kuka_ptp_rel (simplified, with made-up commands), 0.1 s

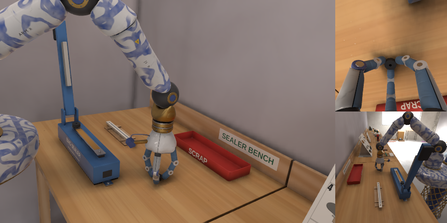R joints 39 51 22 97 -28 38 -47, 509 -193 15, 0 0 -100, 71 71 0, 26, tips 0 -23 147, 18 9 146, -18 9 146. Torso joints 577. Base. Camera 57 -813 490, 57 75 -33, 81 -57 9

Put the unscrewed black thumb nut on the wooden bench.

GRIP(33.8)
SET_thumb({thumb_x 0.0, thumb_y -1.5, thumb_z 0.0})
